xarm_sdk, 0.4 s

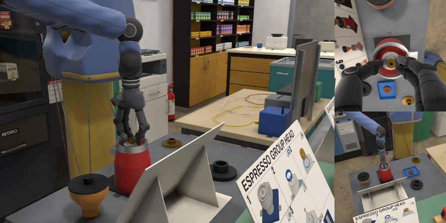R 729 -367 191, 0 0 -100, -100 -4 0, 33, tips 0 -29 176, 15 27 178, -15 27 178. Base. Camera 1568 -1037 588, -68 68 -28, 71 71 0
arm.set_servo_cartesian([729.3, -366.7, 191.0, 179.7, 0.2, -87.9])
arm.set_gripper_position(185)
arm.move_thumb(0.0, -28.7, 176.1)
arm.move_index(15.2, 26.6, 178.0)
arm.move_middle(-15.2, 27.2, 177.8)
base.move(0.0, 0.0, 0.0)

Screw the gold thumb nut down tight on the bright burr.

arm.set_servo_cartesian([728.7, -365.3, 190.6, 179.6, 0.3, -42.9])
arm.set_gripper_position(187)
arm.move_thumb(0.0, -28.5, 176.1)
arm.move_index(15.2, 26.9, 178.1)
